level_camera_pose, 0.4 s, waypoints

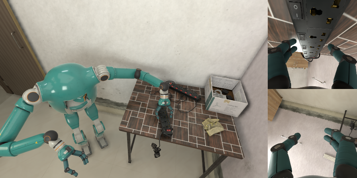R -293 866 291, 70 53 -49, 32 38 87, 66, tips 0 -42 146, 12 41 147, -12 41 147. L 239 931 683, 4 83 -55, 100 -1 6, 87, tips 0 53 146, 12 -51 147, -12 -51 146. Camera 972, 0 68 73, 100 0 0
R427716323570553451532538587066t500500500i500500500m500500500 L560733421504583445600499506087t500500500i500500500m500500500

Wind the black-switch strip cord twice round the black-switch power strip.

Rm500501500 L560737419504583444600499506087i500501500
